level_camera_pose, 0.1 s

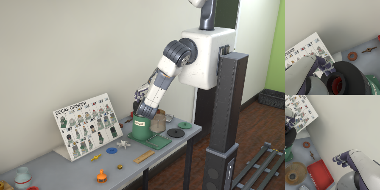R 201 566 1971, 0 100 0, -99 0 16, 96, tips 15 -12 123, 21 106 124, 4 106 125, -13 107 122, -28 104 102. L 27 708 1758, 0 100 -1, 93 0 -37, 54, tips 15 -12 125, 24 -81 126, 6 -81 125, -10 -40 65, -21 -39 58. Base. Camera 961, 1 36 93, 100 -3 0
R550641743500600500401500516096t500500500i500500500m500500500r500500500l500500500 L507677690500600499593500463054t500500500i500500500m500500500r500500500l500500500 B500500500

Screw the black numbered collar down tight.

L507677689500600499584500446039t500488498i500508499m500509498r500500497l501500498
